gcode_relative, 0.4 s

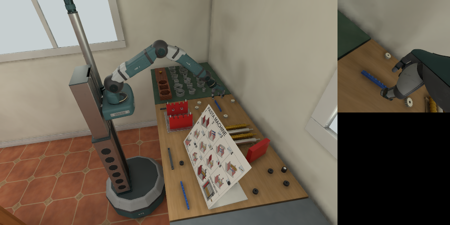R 757 -6 89, 1 7 -100, 99 -12 0, 33, tips 15 13 125, 15 79 125, 6 44 74. Base. Camera 176 -1021 865, 15 77 -62, 97 -25 -8

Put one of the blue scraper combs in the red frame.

G91 G1 X6.0 Y0.4 Z0.8 A0.0 B0.0 C0.0 S15.0
M100 (thumb) 0.0 7.8 0.0
M100 (index) 0.0 -7.6 0.0
